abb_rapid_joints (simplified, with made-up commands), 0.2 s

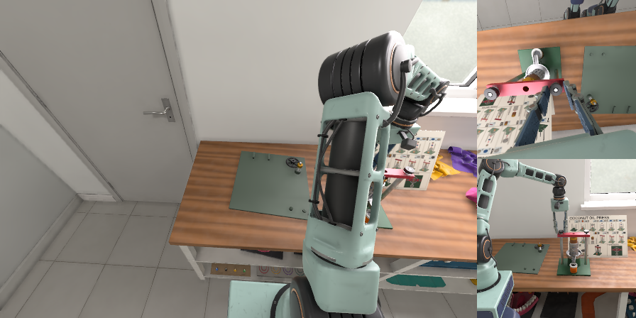R joints -1 41 -54 87 34 69 113, 475 -303 257, 0 0 -100, -15 99 0, 38. Torso joints 400. Base. Camera 1 139 738, 70 4 -71, 6 -100 0
MoveAbsJ [-0.7,41.0,-53.7,87.1,34.3,69.4,112.9], v10, fine, tool0;
g_MoveTo 37.5;
Set_torso [399.6];
Set_base [0.0,0.0,0.0];

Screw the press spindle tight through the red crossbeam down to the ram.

MoveAbsJ [-0.9,40.3,-54.2,86.2,33.7,70.6,113.4], v20, fine, tool0;
Set_base [-0.1,-0.1,0.0];
